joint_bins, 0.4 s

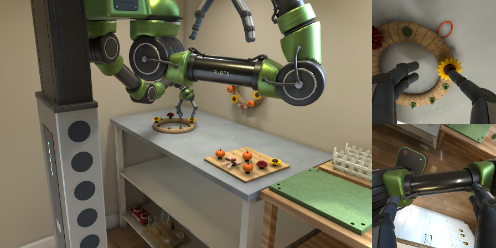R joints 60 79 129 -1 112 0, 173 -374 1351, 0 1 -100, 48 -88 -1, 126, tips 0 -75 146, 12 74 147, -12 74 147. L joints 30 47 56 40 -96 103, 680 481 874, 0 0 -100, 58 -81 0, 54, tips 0 36 145, 12 -35 146, -12 -36 147. Torso joints 546. Base. Camera -362 -985 1371, 55 78 -30, 82 -58 1

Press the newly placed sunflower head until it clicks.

125 128 128 126 128 130 255 128 128 128 128 128 128 128 128 128 128 129 114 127 138 119 110 128 128 128 128 128 128 128 128 128 128 128 128 128
